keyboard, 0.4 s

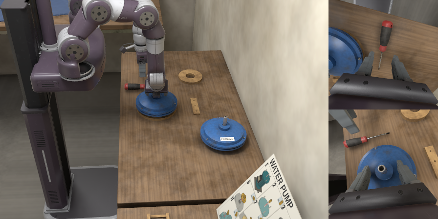R -14 989 1408, 0 77 64, 100 0 0, 70. L -85 979 1565, 1 100 0, -11 0 99, 48. Base. Camera 1080, 1 61 79, 100 -2 0

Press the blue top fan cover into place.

R> r44 s35
